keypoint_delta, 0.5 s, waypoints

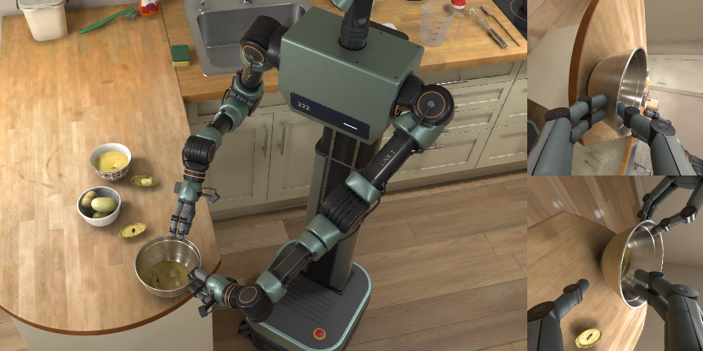R -162 1394 1011, -19 72 -67, -20 -70 -69, 63, tips 0 -45 146, 12 35 147, -12 34 147. L -122 1404 863, -69 48 55, -37 -88 30, 12, tips 0 9 145, 12 -20 146, -12 -21 146. Camera 1495, 3 75 66, 100 -5 0

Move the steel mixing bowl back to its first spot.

R496518486497488489504512513t500511500i500491499m500492499 L501500500503510497494489504t500496498i500502500m500502500
